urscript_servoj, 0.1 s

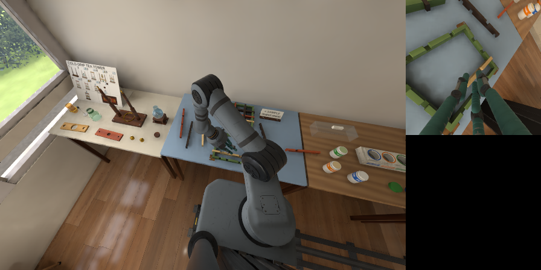R joints -13 -38 66 115 148 -44 102, 415 91 56, 5 -62 -78, 7 -78 63, 22. Torso joints 838. Base. Camera 6 182 877, 50 11 -86, 22 -98 0
servoj([-0.2350, -0.6707, 1.1539, 2.0132, 2.5794, -0.7665, 1.7878])
rq_move(210)
set_torso([0.838])
set_base([0.000, 0.000, 0.0000])

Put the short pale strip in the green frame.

servoj([-0.2483, -0.7623, 1.1173, 2.0439, 2.4283, -0.7811, 1.7878])
rq_move(196)
